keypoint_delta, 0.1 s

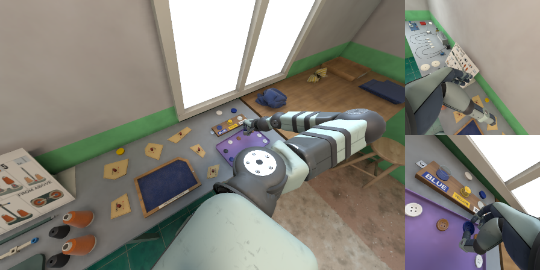R 260 647 496, 0 100 -1, -18 1 98, 13, tips 15 20 91, 15 55 93, 5 37 57, -8 34 52. L -399 81 98, 7 56 82, 89 -40 20, 81, tips 13 10 103, 18 -89 104, 3 -89 105, -11 -90 102. Base. Head -50 54. Camera 707, 0 81 59, 100 0 0

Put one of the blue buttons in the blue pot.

R452501522497501512501501486t500504498i501493497m500500498r500500499 L500500501500500501500500501 B500500500
